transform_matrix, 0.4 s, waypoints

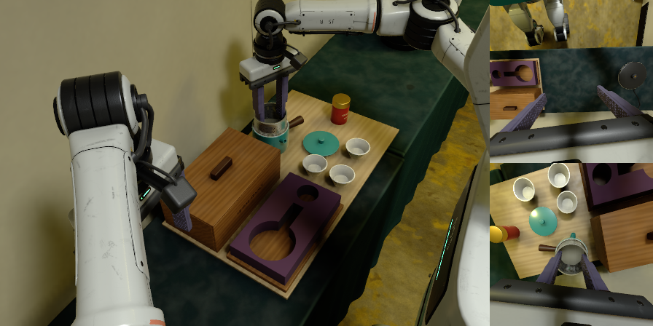R 564 -348 104, 0 0 -100, 50 87 0, 48. L 480 180 297, 0 0 -100, 0 100 0, 128. Base. Camera 208 391 814, 35 -59 -73, -88 -47 -4
right matrix: -0.866 0.500 -0.003 0.564 0.500 0.866 0.000 -0.348 0.003 -0.002 -1.000 0.104; gripper: 0.048
left matrix: -1.000 -0.001 0.000 0.480 -0.001 1.000 0.000 0.180 0.000 0.000 -1.000 0.297; gripper: 0.128
base: 0.000 0.000 0.000

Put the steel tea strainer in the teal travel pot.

right matrix: -0.866 0.500 -0.002 0.564 0.500 0.866 0.001 -0.348 0.002 0.000 -1.000 0.067; gripper: 0.054
